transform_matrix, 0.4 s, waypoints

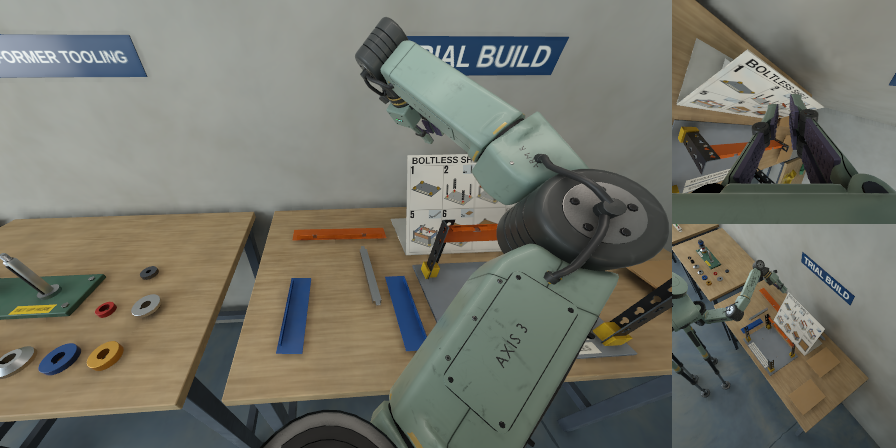R 801 -280 347, 38 -67 -64, 31 -56 77, 14. Base. Head -4 38. Camera 242 -5 507, 79 -6 -61, -7 -100 0
matrix: 0.871 0.315 0.376 0.801 0.491 -0.559 -0.669 -0.280 -0.001 0.767 -0.641 0.347; gripper: 0.014
base: 0.000 0.000 0.000
head: -0.070 0.657

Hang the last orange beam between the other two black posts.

matrix: 0.871 0.315 0.376 0.801 0.491 -0.559 -0.669 -0.281 -0.001 0.767 -0.642 0.346
base: 0.015 0.027 0.000
